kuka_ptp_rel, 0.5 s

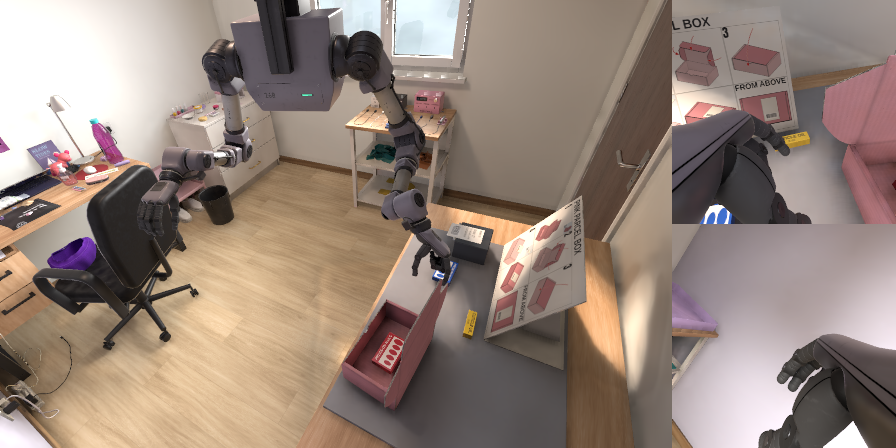R joints -15 13 132 9 -51 5, 458 -291 310, 47 4 -88, 88 8 47, 54, tips 15 12 125, 24 81 125, 5 81 125, -14 81 122, -35 82 110. L joints -26 23 105 -18 -56 114, 353 461 128, 46 -13 -88, -15 -99 7, 45, tips 15 -6 124, 24 -87 126, 5 -44 74, -11 -40 66, -27 -38 59. Torso joints 711. Base. Camera 1017 403 865, -74 -24 -63, -24 97 -8

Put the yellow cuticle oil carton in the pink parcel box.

R: PTP_REL {A1 -0.10, A2 0.15, A3 0.03, A4 0.00, A5 0.05, A6 0.12}
R: GRIP(54.6)
L: PTP_REL {A1 10.02, A2 8.43, A3 -19.00, A4 10.06, A5 8.83, A6 0.11}
L: GRIP(45.0)
